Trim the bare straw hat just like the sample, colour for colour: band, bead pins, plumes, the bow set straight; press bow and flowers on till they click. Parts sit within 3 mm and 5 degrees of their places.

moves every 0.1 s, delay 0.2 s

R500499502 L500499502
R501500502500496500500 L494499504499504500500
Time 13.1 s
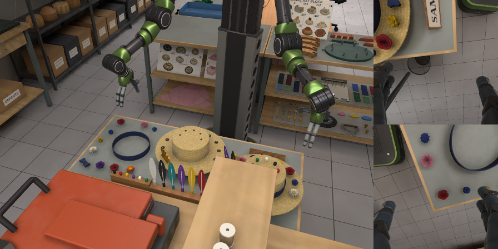C539 R421723590500600500449500414126t500425646i512574647m488574647e462637639 L635723513500600500551500586126t500575645i512426647m488426647e611648581

R501501503499490499500 L486500507497509500500
R501504505499480499500 L470502513495519500500
R501506506498471499500 L455503520494529500500
R501507508498463499500 L441503527494537500500
R502508509497459498500 L432503531495541499500
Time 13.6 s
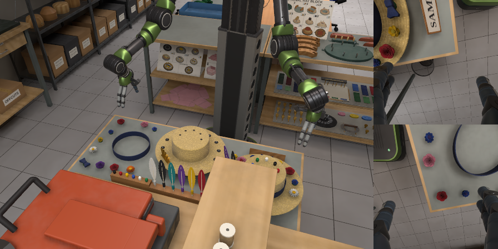C539 R421724590501600499466500406126t500425646i512574647m488574647e464638640 L627724516499600496565503576126t500575645i512426647m488426647e606655590

R503507510497457498500 L427503532497542498500
R505507510497456499500 L425503533498542497500
R509504512497456499500 L424503532500542496500
R512501515497456500500 L424503533500541497500
R516497522497456500500 L425503532501541497500
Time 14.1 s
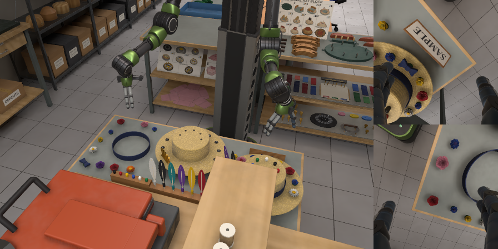C539 R423727593505600497525495403126t500425646i512574647m488574647e472649647 L597725528499600492596503526126t500575645i512426647m488426647e596665613

R517495529497456500500 L425503533501541497500
R517493535497456500500 L425503532501542497500
R515493539496457500500 L424503533501542498500
R512494540496457501500 L424503532501541498500
R509495539496457502500 L424503532501541498500
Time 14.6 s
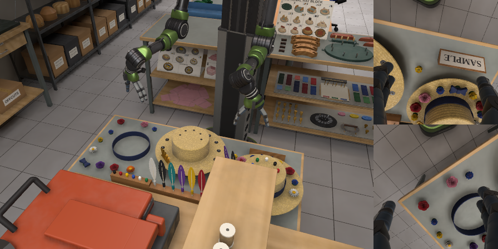C539 R429725604508600496577491437126t500425646i512574647m488574647e487662667 L566726541501600494594497467126t500575645i512426647m488426647e593667625

R506496536497456504500 L424503531501541498500
R504496532498456505500 L424502531502542499500
R502496528500457506500 L424501532502542499500
R501496524501458507500 L424499532502542499500
R500496519501464506500 L424496532502541499500
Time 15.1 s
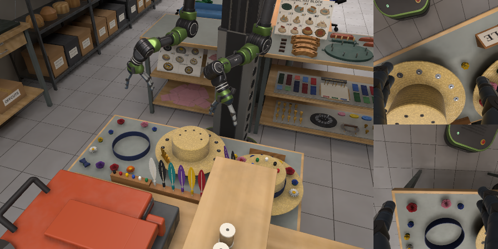C539 R431724619506600497600494495126t500425646i512574647m488574647e500668687 L534728554501600496560496420126t500575645i512426647m488426647e588667628

R499497515501472505500 L424493532503541500500
R499498509501482503500 L427491531503540500500
L431489530503538501500
R501499502500496501500 L442489525503533501500
L456490519502525502500
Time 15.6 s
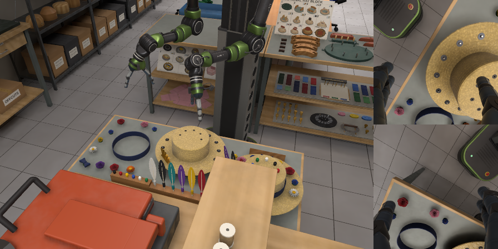C539 R431723624500600500595500533126t500425646i512574647m488574647e505668694 L504725567502600498505498400126t500575645i512426647m488426647e578665627

L473493512502516501500
hold
L496498502
L500499501500500501500
hold
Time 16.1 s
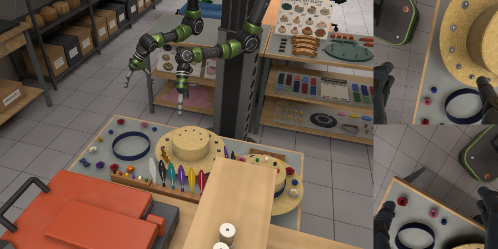C539 R431723624500600500594500534126t500425646i512574647m488574647e506668695 L491723573501600500482500402126t500575645i512426647m488426647e573663626

L501499500
hold
hold
L502499500
R502499501
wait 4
B505500500
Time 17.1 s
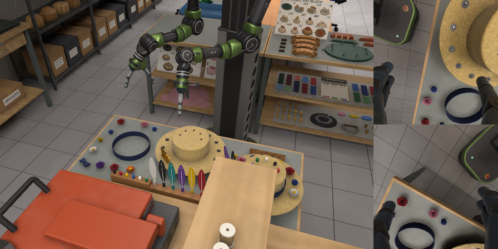C539 R431723625500600500594500533126t500425646i512574647m488574647e506668695 L491723572500600500482500402126t500575645i512426647m488426647e573663626

B513499500
R501499499 B523498500
B531497500
B539497500
B546496501
B551496501
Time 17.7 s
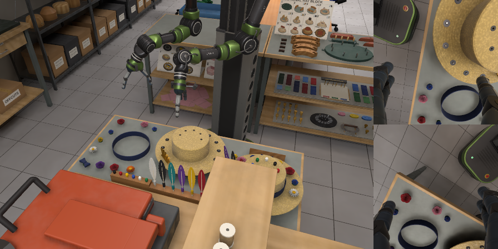C539 R426722617500600499594500533126t500425646i512574647m488574647e498668685 L486722565500600499482499402126t500575645i512426647m488426647e566663616

B555496500
B558496500
L502499501 B559495500
B558495501
B556495501
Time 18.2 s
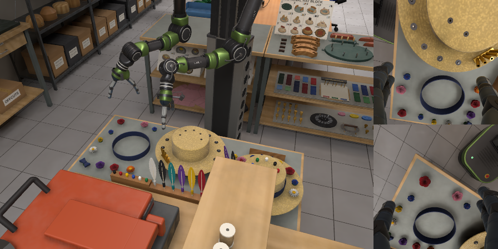C539 R410723593500600500594500534126t500425646i512574647m488574647e482668661 L470723541500600500482500402126t500575645i512426647m488426647e550663593

B554496501
B549496500
B543497500
B535497500
B527498500
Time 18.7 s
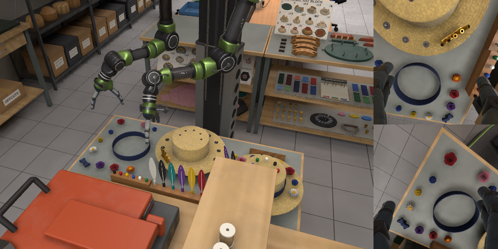C539 R394723571500600500594500534126t500425646i512574647m488574647e467668640 L454723519500600500482500402126t500575645i512426647m488426647e535663571

B518498500
B509499500
hold
hold
hold
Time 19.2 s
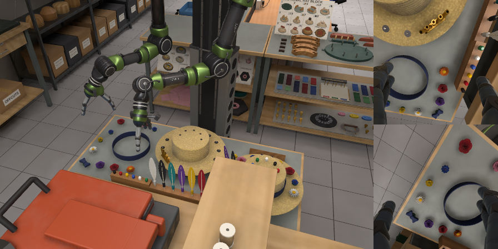C539 R388723562500600500594500534126t500425646i512574647m488574647e463668633 L448723510500600500482500402126t500575645i512426647m488426647e530663564

hold
hold
hold
hold
hold
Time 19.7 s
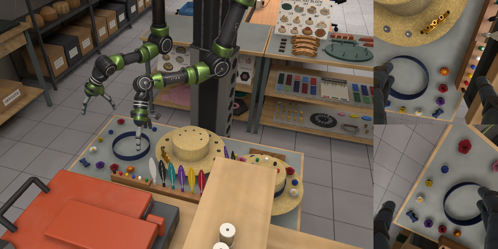C539 R388723562500600500594500534126t500425646i512574647m488574647e462668633 L448723510500600500482500402126t500575645i512426647m488426647e530663564

hold
R502500501 L502500501
R501504500e499505499 L501505500e499505499
R501512500e499513499 L501512500e499512499
R500521500e499521499 L501521500e499521499
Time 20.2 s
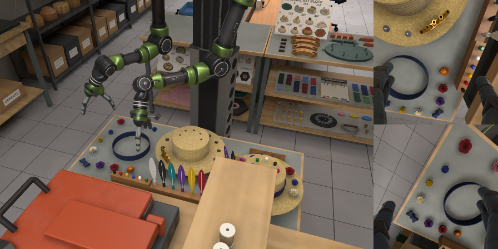C539 R388723562500600500594500534126t500425646i512574647m488574647e462668633 L449723511500600500482500402126t500575645i512426647m488426647e530663564

R501529500e499526499 L501529500e499525499
R501532500e499527499 L501532500e499527499
R501530500e499527499 L501530501e499527499
R501528501e499527499 L501528501e499527500
R501525501e500527499 L501526501e499527500
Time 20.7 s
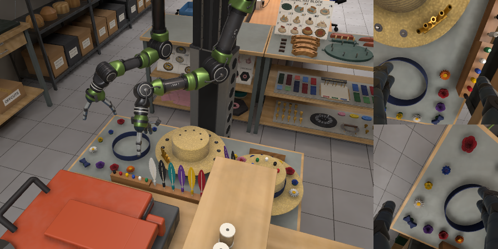C539 R388733562500600500594500534126t500425646i512574647m488574647e462678633 L448733510500600500482500402126t500575645i512426647m488426647e530673564

R501526501e500527500 L501526500e499527500
R501526500e499527499 L501526500e499527499
R501526500e499527499 L501526500e499527500
R501523500e499527499 L501523501e500527500
R501517501e500525499 L501518501e500525500
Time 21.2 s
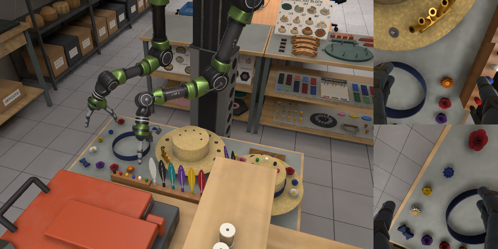C539 R388744562500600500594500534126t500425646i512574647m488574647e462689633 L448744510500600500482500402126t500575645i512426647m488426647e530684564

R501509501
hold
hold
hold
R500501498 L500500498
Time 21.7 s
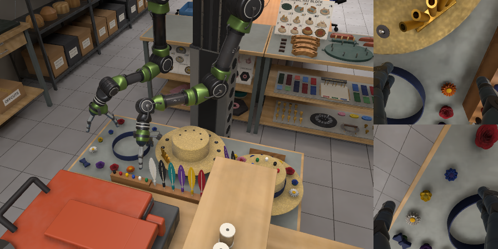C539 R388750562500600500594500534126t500425646i512574647m488574647e462696633 L448750510500600500482500402126t500575645i512426647m488426647e530691564

R499502495 L499502495
R498510493 L498510493
R497519492 L498519492
R497527492 L498526492
R498530492 L498529493
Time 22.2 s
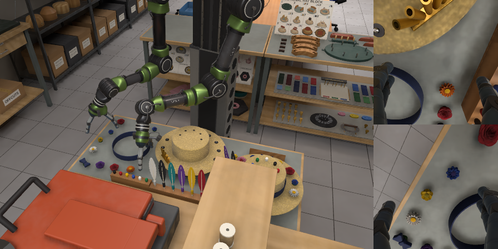C539 R387753560500600500594500534126t500425646i512574647m488574647e461696631 L448753508500600500482500402126t500575645i512426647m488426647e528690563

R500526494 L497526497500501501500
R503520495 L496520501
R506511496 L495511504
R507505495 L495505506
R508501495 L495501507
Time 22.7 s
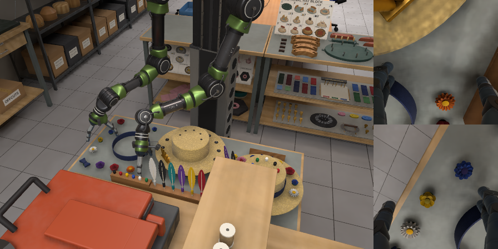C539 R387763558500600500594500534126t500425646i512574647m488574647e459695629 L446763507500600500482500402126t500575645i512426647m488426647e525689561

R507500495 L495500506
hold
R504499497 L497499503
R503496498m500504499 L498495502m500497499
R503490498m500505498 L498490502m500496498
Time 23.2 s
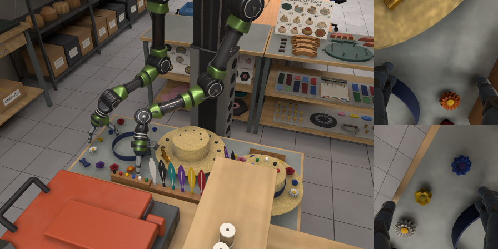C539 R389763556500600500594500535126t500425646i512574647m488570648e459695629 L444763509500600500481500402126t500575645i512426647m488429648e524688562

R502482499m500507497 L499482501m500494498
R502475499m500508497 L499475502m500492497
R503473500m500510496 L500472502m500490496
R503474500m500510496 L500474502m500490496
R503482500m500511496 L499481502m500489495
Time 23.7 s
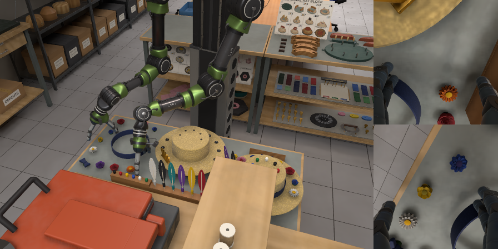C539 R389757556499600500594500535126t500425646i512574647m488569648e460695630 L444756509500600500480500402126t500575645i512426647m488431648e526689562

Rm500511495 Lm500488495
R502496499m500512495 Lm500488495
Lm500488495
Rm500512495 Lm500488495
Rm500512494 Lm500488495
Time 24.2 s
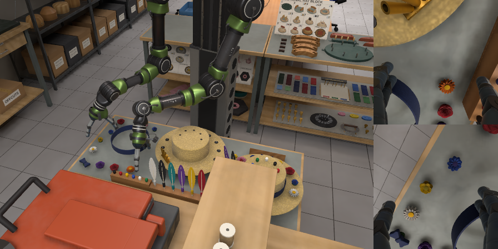C539 R389752556500600500593500536126t500425646i512574647m488572648e460695630 L444752509500600500480500402126t500575645i512426647m488429648e526689563

Rm500512494 Lm500488494
Lm500488494
Rm500512494
Rm500512494 L498498502
R506491498 L501490502m500488495
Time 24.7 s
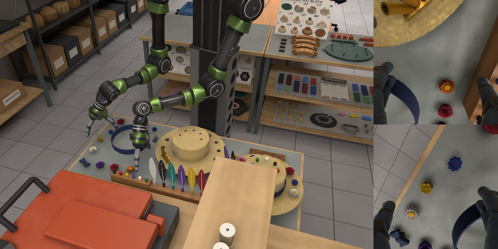C539 R389752556499600500593500536126t500425646i512574647m488573647e460695630 L444752509501600500479500402126t500575645i512426647m488427647e526689563

R510481497m500513495 L505480501500497501500m500488495
R518469494m500512495 L514468500500496501500m500488495
R526461491500501499500 L523460498
R534455488 L532455497501495501500
R538453487500500499500m500512494 L536453496501495501500m500488494
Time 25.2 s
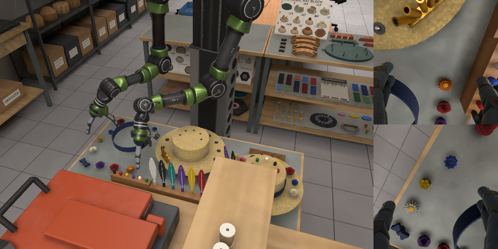C539 R392744555499600500593501536126t500425646i512574647m488574647e461696631 L449744508500600499480499402126t500575645i512426647m488426647e530690564

R544457485499500499500 L542457495501494500500
R548463484499499499500 L548463494501494500500
R554473482499499499500 L554473493501494500500
R557483481500499499500 L558482493501493500500
R560492480500499499500 L561491492500493500500
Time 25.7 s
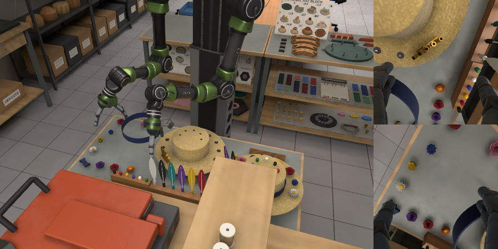C539 R408728550499600500591501540126t500425646i512574647m488574647e461696632 L467728505500600500484500401126t500575645i512426647m488426647e541694567

R561498479500499499500 L562497492500493500500
R562501479499499499500 L562501492500493500500
R562502479499499499500 L562502491
R562502480499499498500 L561503491500493501500m500487494
R562502479499499498500 L561502492500493501500
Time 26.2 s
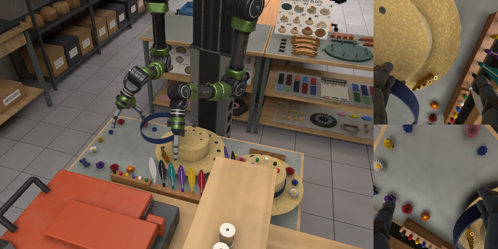C539 R432727542498600501589501545126t500425646i512574647m488574647e462696631 L492727500500600500490500401126t500575645i512426647m488427647e555695575

R561502479499499498500 L561502492500493501500
R561502479499499499500m500513494 L561502492500493500500m500487493
R554501482499499499500 L553502494
R545501485 L543502495500494500500
R530500490 L527501498
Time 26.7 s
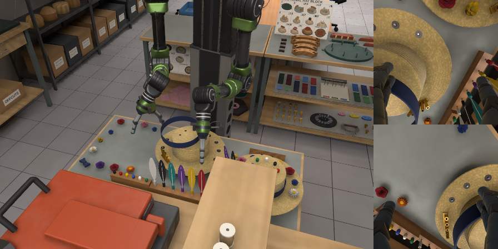C539 R455728534499600500587501550126t500425646i512574647m488574647e463695626 L518728496500600500495500400126t500575645i512426647m488427647e562695585

hold
hold
hold
R504499499
hold
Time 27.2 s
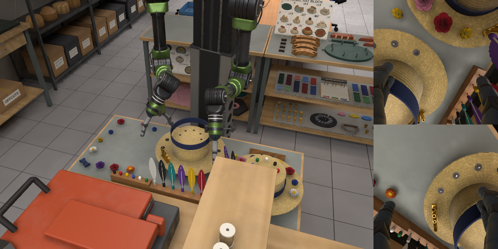C539 R462729532499600500586501551126t500425646i512574647m488574647e464695623 L525728495500600499497499400126t500575645i512426647m488426646e562695588

R504500499500502499500 L497501503
R502504498m500513493 L496505503
R501509498 L495510503
R501513498499503499500 L495513502
R501515499 L496516502m500487494
R502518499 L497519503
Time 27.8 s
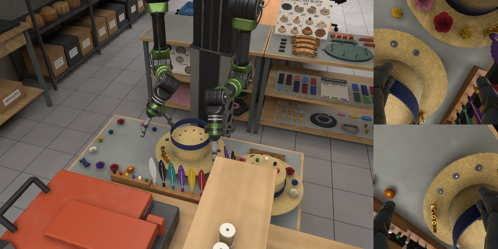C539 R462731532499600501586500552126t500425646i512574647m488573647e463695623 L525730495500600499497499400126t500575645i512426647m488426646e563695588

R503522499 L497523503
R503527499 L497528503m500488495
R503530499 L497531503m500489495
R502529499m500514494 L498530503
R501525499 L499526502
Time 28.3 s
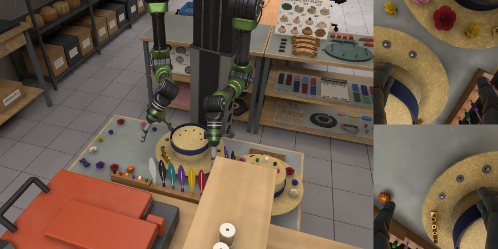C539 R462740532499600501586500552126t500425646i512574647m488574646e463695625 L525739494500600499497499400126t500575645i512426647m488425647e563695589

R500518500 L500519501
R499512501 L502513501
R498507502m500509495 L503508500
R497505503 L504505499
R495502504m500505497 L506503498m500492496
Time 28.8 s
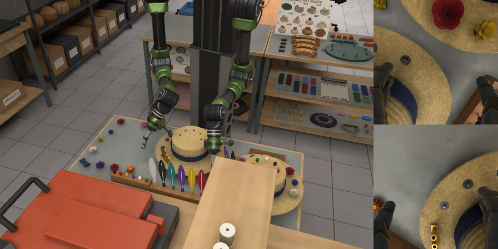C539 R461749532499600500586500551126t500425646i512574647m488579645e463695626 L525749494500600500497500400126t500575645i512426647m488423646e563694590

R495501505m500503498 L506501498m500495497
Rm500498501 L505500499m500501500
Rm500492504 Lm500508504
Rm500491504 Lm500509504
R499499501 Lm500508503
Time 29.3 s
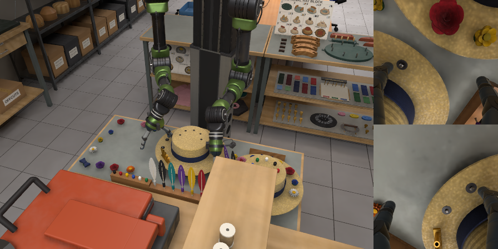C539 R459750533500600500587500550126t500425646i512574647m488583643e463695627 L527750493500600500499500400126t500575645i512426647m488417642e563694590

hold
Lm500502501
hold
hold
R499500502 L499499502
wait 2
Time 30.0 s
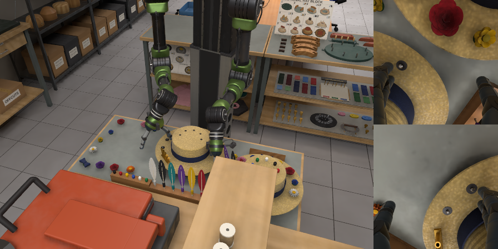C539 R459750533500600500587500549126t500425646i512574647m488575646e463695627 L527750493500600500499500400126t500575645i512426647m488426647e563694590

hold
R500489501 L500489501
R500478501t500504500i500496500m500495501 L500479501
R500465500t500512500i500488500m500487501 L500466501
R500458500m500487500 L500458501t500496500i500504500m500504500
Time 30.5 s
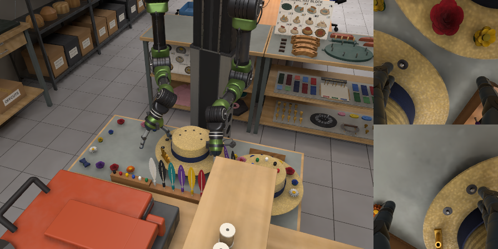C539 R459747533500600500587500549126t500426646i512573647m488574646e463695628 L527747493500600500499500400126t500575645i512426647m488426647e563694590

R500455499t500511499i500490499m500489499 L500453501t500488500i500512500m500512500
R499458497500499500500t500511499i500489499m500490499 L499449503500499498500t500488500i500512500
R497471487500495500500t500511500i500489500m500488500 L493441507499497495500t500489500i500511500m500511500
R494485476500490500500t500512500i500488500m500487500 L488432511497493491500t500489500i500511500m500511500
R492497466500487500500t500513500i500487500m500487500 L492427513494488490500t500489500i500511500m500511500
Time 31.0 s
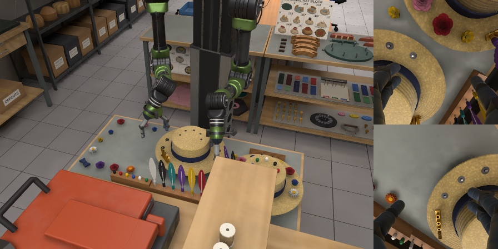C539 R458731532500600500586500551093t500445645i512554646m488554646e463695624 L527728494502600499500499400107t500562646i512439647m488439647e562695587

R490504461500485500500t500512500i500488500m500488500 L505428512493482493500t500489500i500511500m500511500
R489508459500485500500t500512500i500488500m500488500 L532445506493476501500t500489500i500511500m500511500
R490509459500485500500t500512500i500488500m500488500 L558465499494472510500t500489500i500511500m500511500
R490509459499485500500t500512500i500488500m500488500 L577488497496470514500t500489500i500511500m500511500
R491509460499485500500t500512500i500488500m500488500 L583502499498471515500t500489500i500512500m500511500
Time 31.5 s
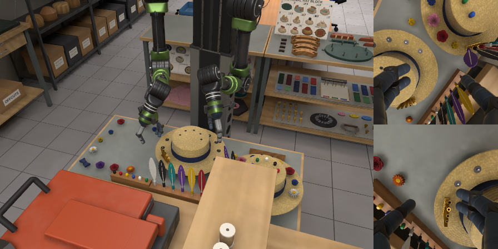C539 R454732516500600501574499567057t500463645i512537647m488536646e463693612 L532703497507599492525490404074t500546646i512455647m488455647e560695582

R490509460499485500500t500512500i500488500m500488500 L582513507500472512500t500488500i500512500m500512500
R490509459499485500500t500512500i500488500m500488500 L579521515502474509500t500497499i500502499m500502499
R489509459499485500500t500504499i500497499m500497499 L575528525503475504500t500487497i500510498m500510498
R489509459499485500500t500513495i500490497m500490497 L571533531504476501500t500498500i500502500m500502500
R489509460499485500500t500502500i500498500m500499500 L568535536505477498500t500487497i500510498m500510498
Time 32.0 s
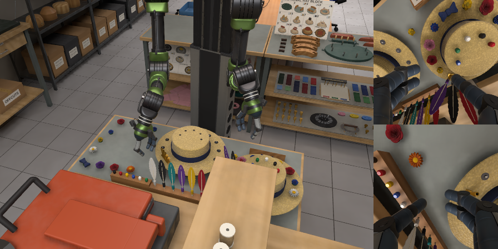C539 R450736499500600501558499581024t500479645i512521646m488520646e462689599 L565708499493599492561498421048t500533645i512468646m488467646e557694594

R489509460499485500500t500511497i500491498m500491498 L566536538506478496500t500501501i500501501m500502501
R490509461499485500500t500497503i500501502m500501502 L563535538506479496500t500493498i500506499m500506499
R491510464499486500500t500504499i500496499m500496499 L558533536505481496500t500504502i500498501m500498501
R493512474499490500500t500495502i500502501m500503501 L547527529504485496500
R496513486m500502501 L534520522503489496500
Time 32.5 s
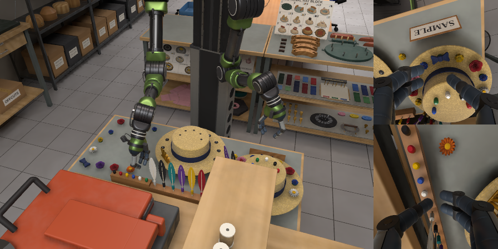C539 R446740482500600501540499592013t500485644i512516646m488515646e459682584 L592722514496600497583501444033t500524644i512475646m488475646e547692601

R498509495i500502501 L520512513
Lt500501500
R500500501 L503501503500499499500
hold
hold
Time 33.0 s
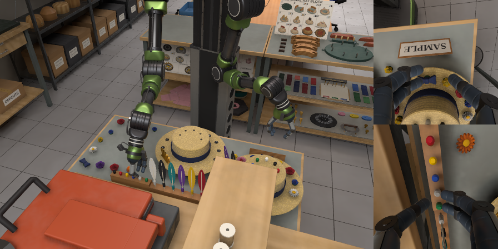C539 R445744478500600500535500594017t500482645i512516646m488517647e458679580 L601727519500600500588500452040t500529646i512472646m488472646e543691600

L500500501
hold
R500501501
R500508502
R500516502499499500500t500504500i500497500m500496500
R500521502i500496500m500495500
R499522501t500504500i500496500m500495500
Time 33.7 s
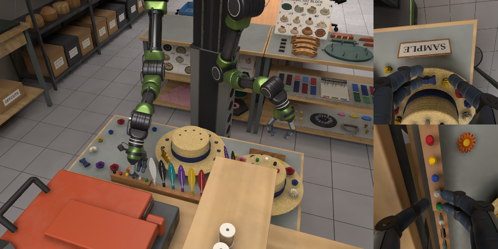C539 R445746478500600500535500594017t500482645i512517646m488517647e458679580 L601727519500600500588500452040t500529646i512472646m488472646e543691600

R499515501500500500500t500504500i500496500m500495500
R500508501t500504500i500496500m500495500
Rt500504500i500496500m500495500
Rt500499500i500500501m500494500
R500500502t500501499i500499499m500498499
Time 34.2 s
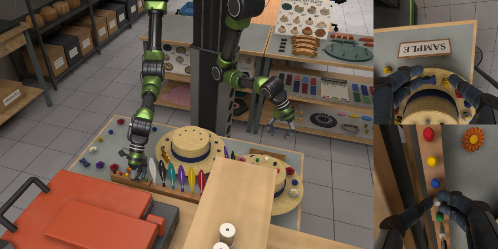C539 R445752478500600500535500594006t500488645i512511647m488510647e458679579 L601727519500600500588500452040t500529646i512472646m488472646e543691600

Rt500505498i500497498m500497498
Rt500507498i500496498
hold
Rm500497499
Rt500504498m500496498
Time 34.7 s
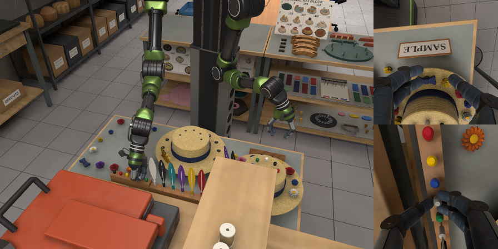C539 R445753478500600500535500594003t500489645i512511646m488509647e458679579 L601727519500600500588500452040t500529646i512472646m488472646e543691600

R500494501
R500486501i500495498
R500475501t500505498
R500468501
R500462502
